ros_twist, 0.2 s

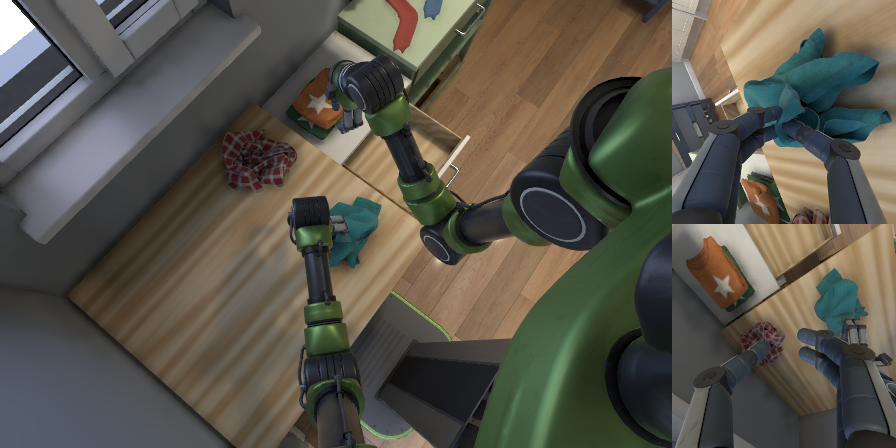R 485 -309 1102, 9 1 -100, -89 45 -8, 30, tips 0 -24 146, 12 23 146, -12 24 146. L 364 -154 848, -30 -49 -82, 42 70 -58, 0, tips 0 6 141, 12 -10 145, -12 -9 145. Base. Camera 210 106 1918, 15 -24 -96, -79 -61 3

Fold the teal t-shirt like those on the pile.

right_twist: {linear: {x: 0.000, y: 0.000, z: 0.000}, angular: {x: 0.00, y: 0.00, z: 0.00}}
right_gripper: {position: 0.031}
right_thumb: {thumb_x: 0.000, thumb_y: 0.000, thumb_z: 0.000}
right_index: {index_x: 0.000, index_y: 0.000, index_z: 0.000}
right_middle: {middle_x: 0.000, middle_y: 0.000, middle_z: 0.000}
left_twist: {linear: {x: -0.010, y: -0.028, z: -0.013}, angular: {x: 0.00, y: 0.00, z: 0.00}}
left_gripper: {position: 0.000}
left_thumb: {thumb_x: 0.000, thumb_y: 0.000, thumb_z: 0.000}
left_index: {index_x: 0.000, index_y: 0.000, index_z: 0.000}
left_middle: {middle_x: 0.000, middle_y: 0.000, middle_z: 0.000}
cmd_vel: {linear: {x: 0.000, y: 0.000}, angular: {z: 0.00}}
